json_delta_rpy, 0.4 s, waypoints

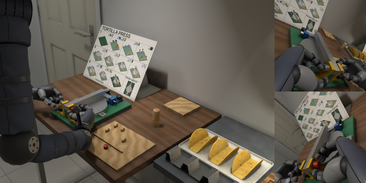R 325 -35 73, -6 99 -12, 100 6 0, 24, tips 15 28 124, 24 66 125, 7 67 125, -10 41 66, -21 39 59. L 303 64 74, 6 -95 -31, -100 -6 0, 10, tips 16 -29 124, 15 -65 126, 7 -43 74, -10 -40 66, -21 -39 60. Base. Camera -185 -988 699, 59 66 -46, 75 -66 0

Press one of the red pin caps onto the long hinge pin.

{"right": {"position": {"x": 0.0, "y": -0.6, "z": 0.0}, "rotation": {"roll": 0.0, "pitch": 0.1, "yaw": 0.0}, "grip": 0.24, "thumb": {"thumb_x": 0.2, "thumb_y": 0.8, "thumb_z": 0.0}, "index": {"index_x": 0.0, "index_y": 0.1, "index_z": 0.0}, "middle": {"middle_x": 0.0, "middle_y": 0.1, "middle_z": 0.0}, "little": {"little_x": -0.6, "little_y": 0.0, "little_z": -0.5}}, "left": {"position": {"x": 0.0, "y": -2.5, "z": 0.1}, "rotation": {"roll": 0.0, "pitch": 0.0, "yaw": -0.2}, "grip": 0.11, "thumb": {"thumb_x": 0.1, "thumb_y": -0.6, "thumb_z": 0.0}, "index": {"index_x": -0.5, "index_y": -0.2, "index_z": -0.4}, "middle": {"middle_x": -0.1, "middle_y": 0.0, "middle_z": 0.1}, "ring": {"ring_x": 0.0, "ring_y": 0.0, "ring_z": -0.1}, "little": {"little_x": -0.2, "little_y": -0.4, "little_z": -0.3}}}
